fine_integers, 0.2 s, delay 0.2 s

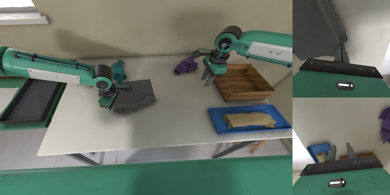R 540 -316 142, 0 0 -100, 100 3 0, 35. L 468 139 50, 1 0 -100, -95 31 -1, 3. Head -3 53. Camera 129 -4 573, 60 -3 -80, -5 -100 0
53968,-31635,14221,-21859,-22547,77,3456,46845,13941,4983,-18454,25369,-103,250,-496,9227

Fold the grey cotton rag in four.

53961,-31622,14237,-21860,-22547,77,3456,46248,14345,5017,-18414,25417,-47,391,-488,9227
